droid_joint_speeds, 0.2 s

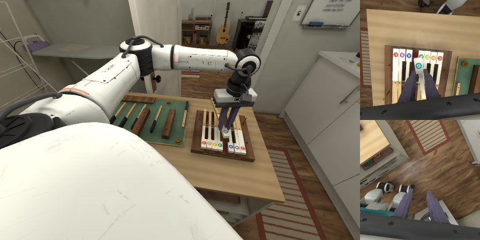R joints 88 70 -57 130 -70 113 -116, 310 -290 1075, 0 0 -100, -1 -100 0, 40. L joints 93 41 -94 89 -88 89 -81, 511 220 948, 0 0 -100, -78 63 0, 21. Torso joints 377. Base. Head 48 44. Camera 125 61 1349, 48 53 -70, 75 -67 0

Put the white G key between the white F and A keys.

[-0.01, 0.00, -0.01, 0.00, -0.01, -0.01, 0.00, 0.69, -0.18, -0.27, -0.02, -0.11, -0.11, -0.13, -0.70, 1.00, 0.005, 0.000, 0.000, 0.00, 0.00, 0.00]
